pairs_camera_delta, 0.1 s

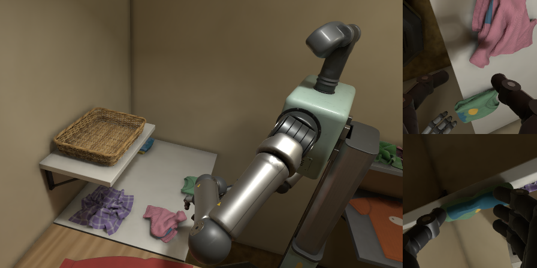R 108 307 1436, -89 19 41, -38 18 -91, 56, tips 0 -38 145, 23 35 147, 0 36 146, -23 36 147. L -30 329 1126, -36 60 71, -78 -61 12, 51, tips 0 35 145, 23 -102 129, 0 -33 147, -23 -102 129. Base. Camera 1833, 13 -84 -53

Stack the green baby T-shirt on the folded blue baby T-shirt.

R: position x=+0 y=+0 z=-1 rotation rx=+7.4 ry=-2.2 rz=-4.1 thumb thumb_x=+0 thumb_y=+0 thumb_z=+0 index index_x=+0 index_y=+0 index_z=+0 middle middle_x=+0 middle_y=+0 middle_z=+0 ring ring_x=+0 ring_y=+0 ring_z=+0 | L: grip=+1 thumb thumb_x=+0 thumb_y=+0 thumb_z=+0 index index_x=+0 index_y=+0 index_z=+0 middle middle_x=+0 middle_y=-1 middle_z=+0 ring ring_x=+0 ring_y=+0 ring_z=+0 | base forward=+0 left=+0 turn_left=+0.0
